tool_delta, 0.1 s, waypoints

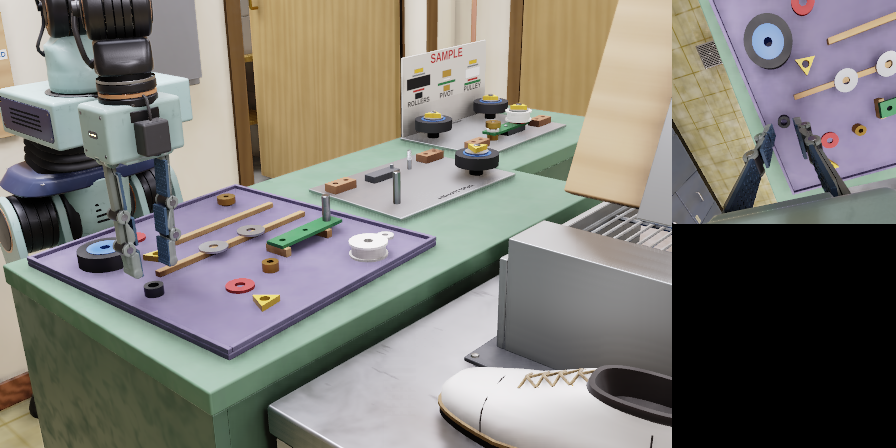R -233 354 847, 0 100 0, 71 0 70, 34. Base. Camera 417, -1 36 93, 100 4 0

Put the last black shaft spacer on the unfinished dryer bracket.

R500500509500499500500 B500500500
